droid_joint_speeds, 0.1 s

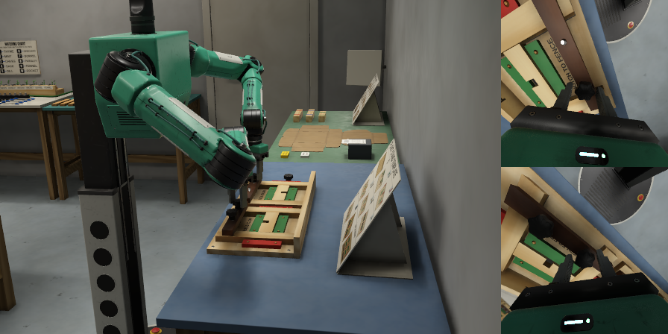R joints 60 23 -100 123 -126 88 53, 330 -24 83, 1 0 -100, -77 64 -1, 46. L joints 68 61 -110 134 53 -71 -43, 334 254 84, 0 0 -100, -83 56 0, 46. Torso joints 798. Base. Camera 679 -1617 681, -18 94 -29, 98 18 -3

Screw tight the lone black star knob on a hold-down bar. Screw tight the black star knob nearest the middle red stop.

[0.39, -0.07, -0.39, 0.01, 0.16, -0.36, -2.06, 0.58, -0.33, 0.04, 0.37, -0.01, -0.01, -0.13, 2.09, 0.58, -0.001, 0.000, 0.000, 0.00]
